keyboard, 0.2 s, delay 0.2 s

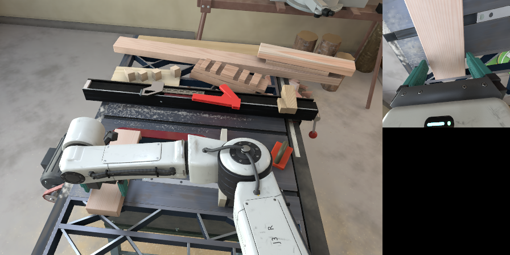R -215 681 366, 0 100 0, 100 0 -10, 94. Camera 731, 3 75 66, 100 -4 0

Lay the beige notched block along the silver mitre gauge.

> f9
